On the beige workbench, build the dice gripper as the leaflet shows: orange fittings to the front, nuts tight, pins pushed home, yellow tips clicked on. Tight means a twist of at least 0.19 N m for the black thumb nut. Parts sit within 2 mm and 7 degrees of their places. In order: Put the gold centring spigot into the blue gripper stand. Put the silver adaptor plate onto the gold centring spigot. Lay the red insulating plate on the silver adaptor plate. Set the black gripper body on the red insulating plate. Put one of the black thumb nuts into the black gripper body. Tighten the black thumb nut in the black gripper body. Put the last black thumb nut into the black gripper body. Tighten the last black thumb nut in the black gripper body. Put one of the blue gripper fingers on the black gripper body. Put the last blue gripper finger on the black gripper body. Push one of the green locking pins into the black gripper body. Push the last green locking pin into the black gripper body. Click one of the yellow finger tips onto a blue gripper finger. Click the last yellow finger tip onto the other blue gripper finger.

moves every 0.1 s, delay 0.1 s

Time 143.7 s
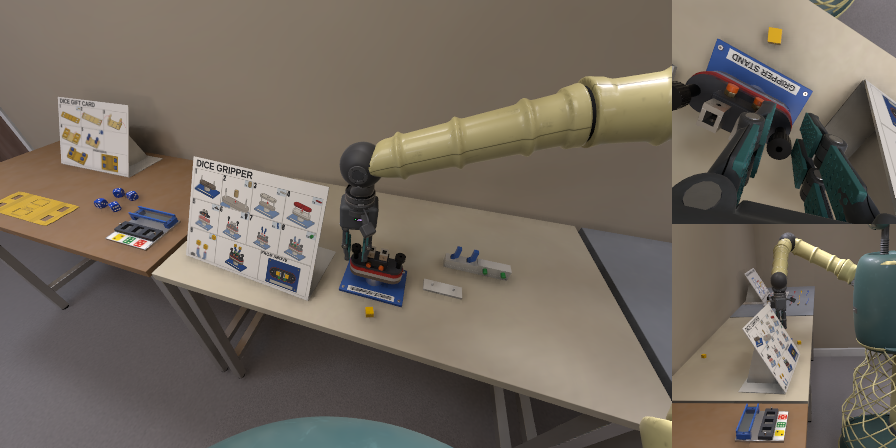C541 R512620368500600501401500510029e618522329

R499500500500504500489
R497500501500522500500
R494500502500541500500e487485499
R493500503500550500500e484483498
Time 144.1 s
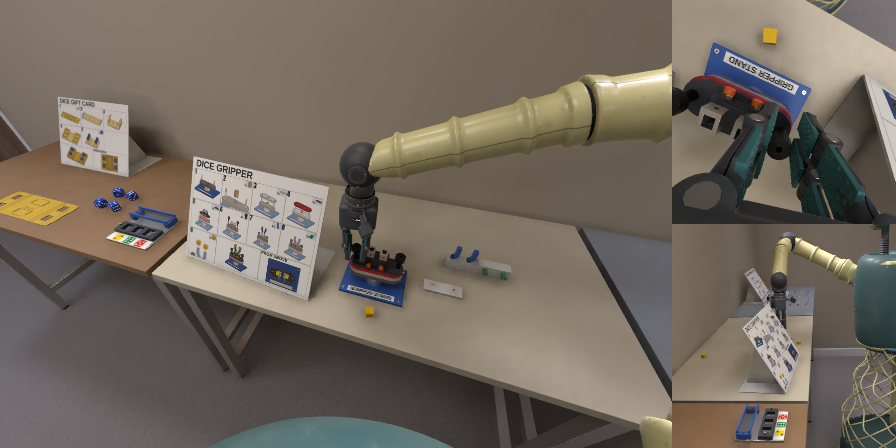C541 R511620368500600501403500524024e616520329

R493500505500552500500e482480498
R495500506500554500494e481479497
R496500507500555500500e480478496
R497500508500556499500e479477494
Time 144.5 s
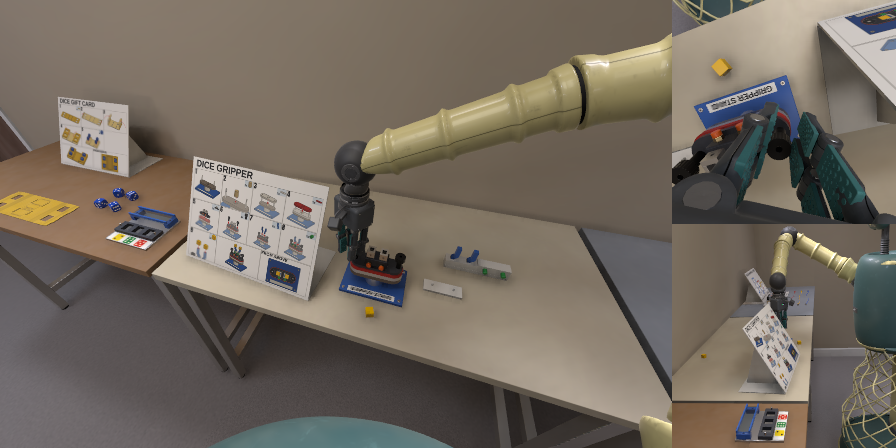C541 R508620370500600500448500585024e609512328

R499500508500556499500e478477493
R501500508501556499500e478476492
R503499508501557499500e476474490
R504499507500553499500e477476490
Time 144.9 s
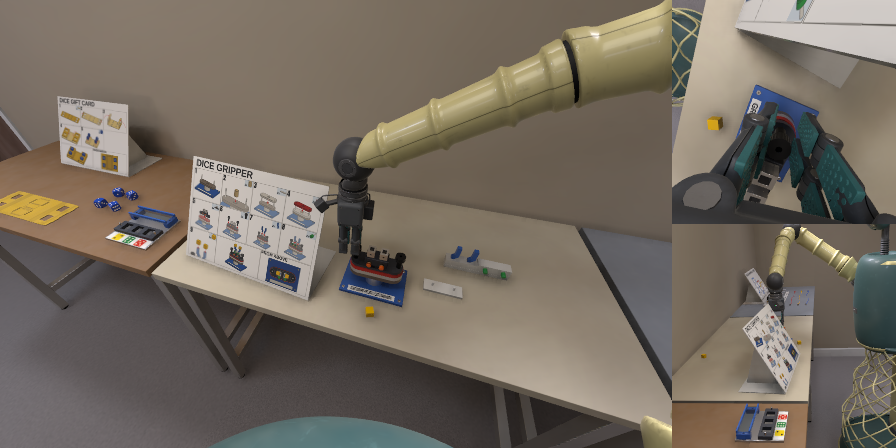C541 R508620374500600500539500592024e598499324

R498500497500480500500e508509504
hold
hold
hold
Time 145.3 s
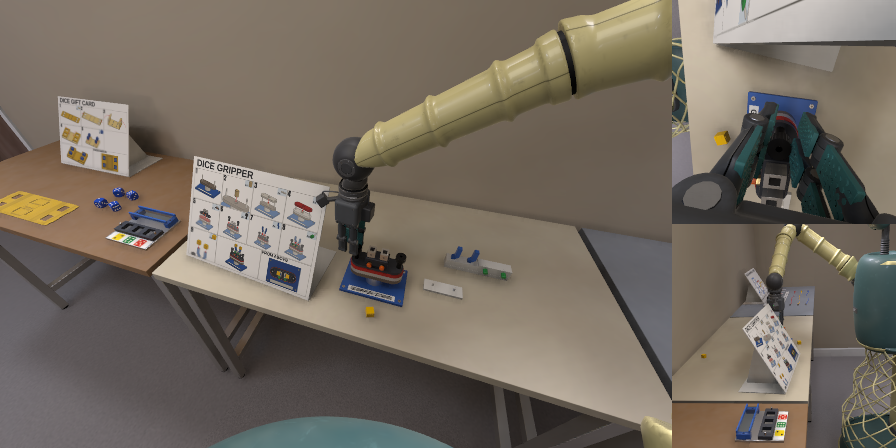C541 R508620373501600501538499592024e598500324

hold
R499500500500499500510
R500500500500499500506
hold
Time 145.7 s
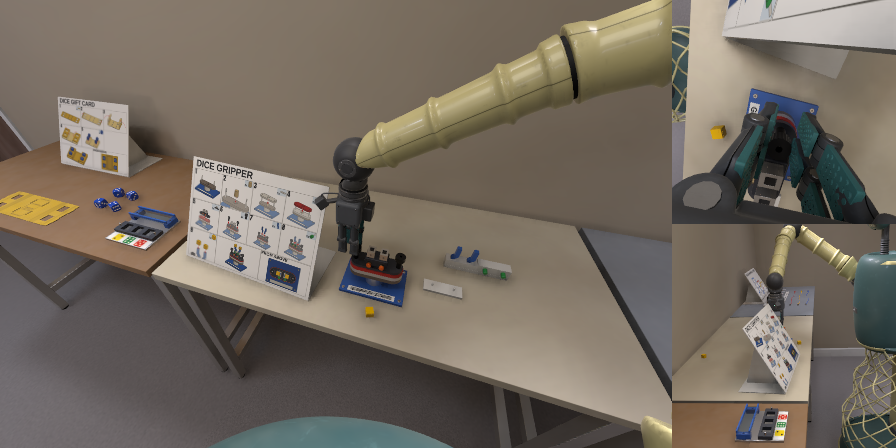C541 R508620373500600500534500594024e600501325

hold
hold
hold
R499499499500493500500
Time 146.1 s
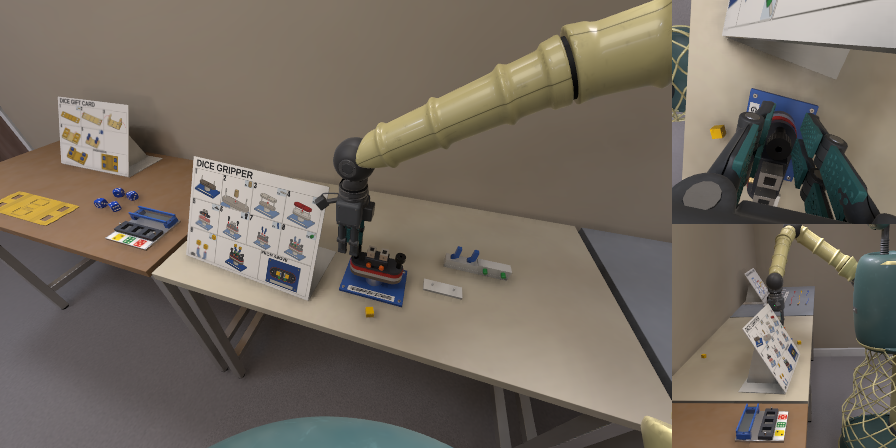C541 R508620373500600500533500594030e600501325

R498499497500479500500
R503499496500476500500
R511500497500486500500e516507498
R513500498e515505496
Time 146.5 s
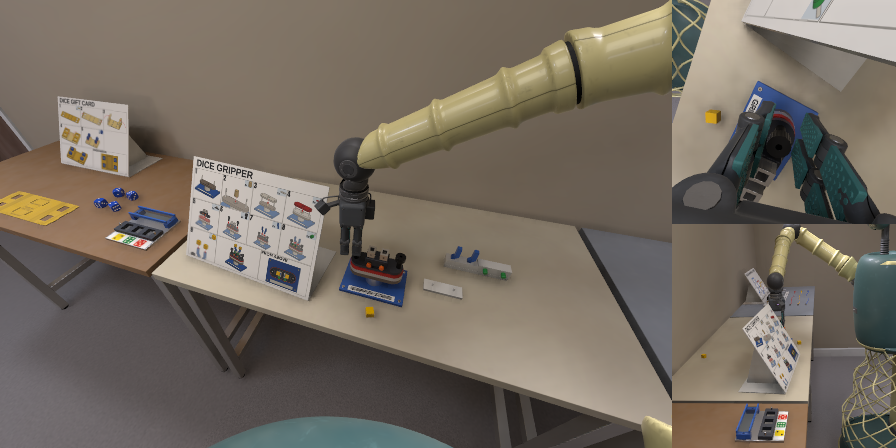C541 R509620372500600500509500600030e603503325

R507500498
hold
R499500500
hold
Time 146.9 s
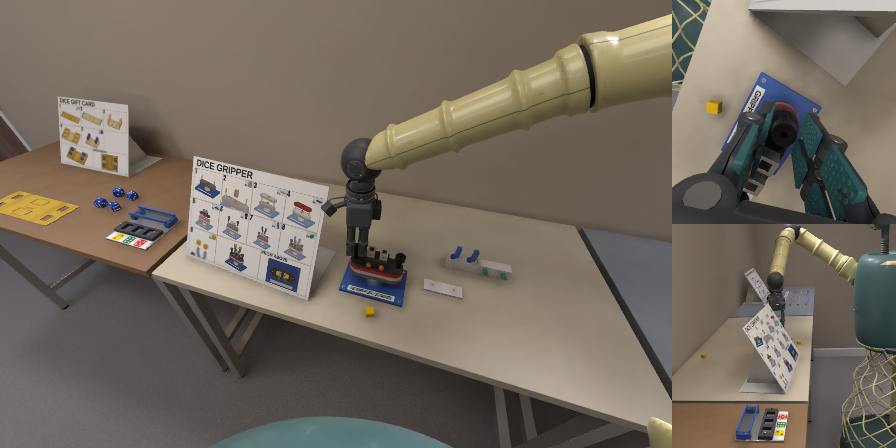C541 R512620372500600500507500600030e607505324

R501500500500500500484
hold
R499499500500504500500
R499499500500510500500
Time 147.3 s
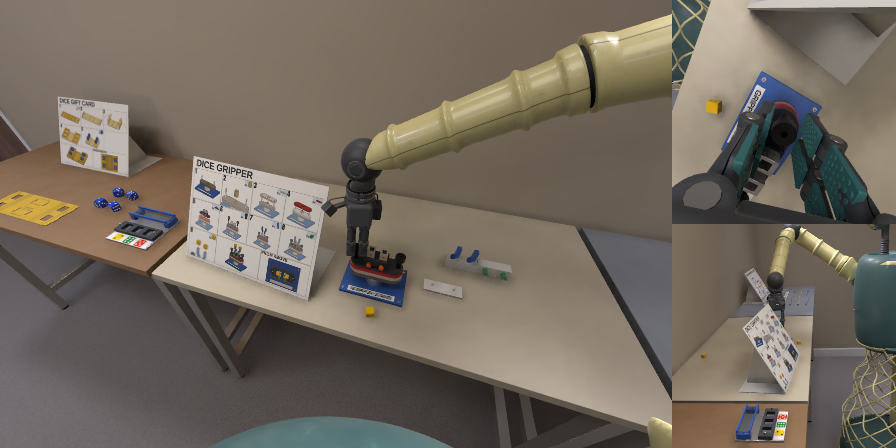C541 R512620372500600500508500600030e606505324

R500500500500513500500
R500500500500514500500
R500500500500515500500e494494498
R500500500500516499500
